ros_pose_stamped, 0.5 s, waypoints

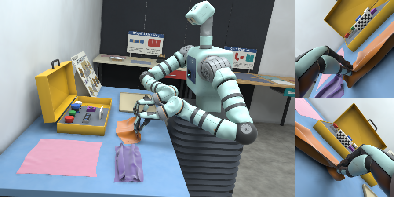R 382 112 49, 37 0 -93, 93 1 37, 0, tips 13 32 105, 19 40 105, 4 40 105. L 382 299 49, 37 0 -93, -93 -1 -37, 0, tips 11 -32 106, 21 -40 105, 1 -42 107. Base. Camera 453 1308 488, -9 -96 -28, -99 7 11
right_pose: {position: {x: 0.3822, y: 0.1119, z: 0.0491}, orientation: {x: 0.691, y: 0.697, z: 0.136, w: 0.134}}
right_gripper: {position: 0.0000}
right_thumb: {thumb_x: 0.0134, thumb_y: 0.0324, thumb_z: 0.1052}
right_index: {index_x: 0.0189, index_y: 0.0405, index_z: 0.1050}
right_middle: {middle_x: 0.0043, middle_y: 0.0398, middle_z: 0.1047}
left_pose: {position: {x: 0.3817, y: 0.2993, z: 0.0493}, orientation: {x: -0.697, y: 0.691, z: -0.134, w: 0.134}}
left_gripper: {position: 0.0000}
left_thumb: {thumb_x: 0.0107, thumb_y: -0.0323, thumb_z: 0.1061}
left_index: {index_x: 0.0213, index_y: -0.0398, index_z: 0.1048}
left_middle: {middle_x: 0.0011, middle_y: -0.0417, middle_z: 0.1069}
base: {forward: 0.0000, left: 0.0000, turn_left: 0.000}

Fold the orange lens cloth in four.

right_pose: {position: {x: 0.3511, y: 0.1112, z: 0.0336}, orientation: {x: 0.684, y: 0.691, z: 0.165, w: 0.165}}
right_thumb: {thumb_x: 0.0149, thumb_y: 0.0554, thumb_z: 0.0954}
right_index: {index_x: 0.0153, index_y: 0.0257, index_z: 0.0984}
right_middle: {middle_x: 0.0043, middle_y: 0.0340, middle_z: 0.1015}
left_pose: {position: {x: 0.3507, y: 0.2986, z: 0.0335}, orientation: {x: -0.691, y: 0.685, z: -0.165, w: 0.164}}
left_thumb: {thumb_x: 0.0143, thumb_y: -0.0556, thumb_z: 0.0984}
left_index: {index_x: 0.0166, index_y: -0.0302, index_z: 0.1009}
left_middle: {middle_x: 0.0036, middle_y: -0.0326, middle_z: 0.1022}
